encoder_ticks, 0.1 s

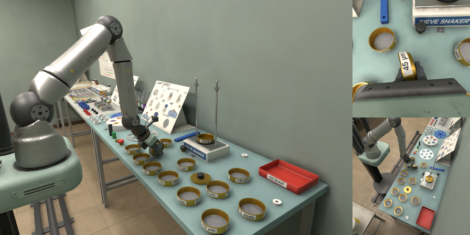R joints -17 46 -3 132 6 -33 4, 505 95 25, 57 6 -82, 10 -100 0, 23. Torso joints 578. Base. Camera 44 -810 500, 51 81 -29, 84 -54 -3
1855,2569,2009,3555,2112,1672,2095,23,578,0,0,2048

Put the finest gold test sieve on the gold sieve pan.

1850,2570,2006,3554,2116,1673,2093,13,578,0,0,2048
